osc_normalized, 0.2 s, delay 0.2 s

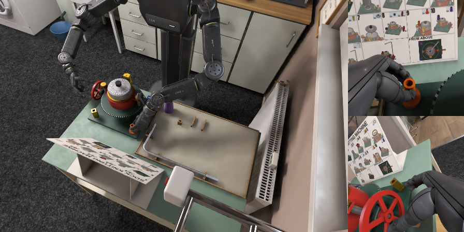R 531 -266 105, -9 95 -30, 95 0 -30, 78, tips 12 -6 104, 20 84 105, 6 85 105, -8 34 55, -18 33 50. L 620 56 64, 15 -56 -81, -97 -25 -1, 14, tips 13 -25 104, 20 -51 106, 6 -52 105, -8 -36 47, -18 -35 43. Base. Camera 1046 425 981, -52 -18 -83, -39 92 4

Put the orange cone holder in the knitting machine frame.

[0.000, 0.000, 0.000, 0.000, 0.000, 0.000, -0.94, 0.000, 0.000, 0.000, 0.000, 0.000, 0.000, 0.000, 0.000, 0.000, 0.000, 0.000, 0.000, 0.000, 0.000, 0.000, 0.000, 0.000, 0.000, 0.000, 0.000, 0.000, 0.24, 0.001, 0.042, 0.000, 0.000, -0.053, 0.000, 0.000, -0.046, -0.001, 0.001, -0.005, 0.009, -0.002, 0.006, 0.019, 0.000, 0.000, 0.000]
